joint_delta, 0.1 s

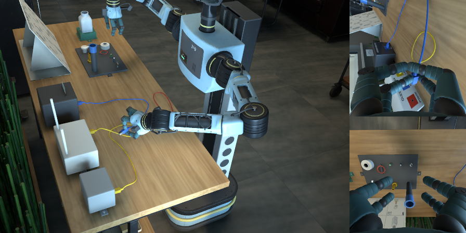R joints 106 89 -76 122 107 -114 -54, 336 -369 1041, 0 0 -100, 0 100 0, 54, tips 19 -35 118, 19 35 118, -19 35 118, -19 -36 118. L joints 100 80 -110 117 130 -40 -45, 466 176 938, 28 -76 -59, -37 48 -79, 0, tips 19 6 109, 19 -7 109, -19 5 121, -19 26 132. Torso joints 626. Base. Camera 815 1183 1863, -37 -68 -64, -90 43 7

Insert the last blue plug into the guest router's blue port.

R500500500500500500500501t500500500i500500500m500500500r500500500 L400459543417695503205500t500498499i500502499m500513490r500480494 B500500500
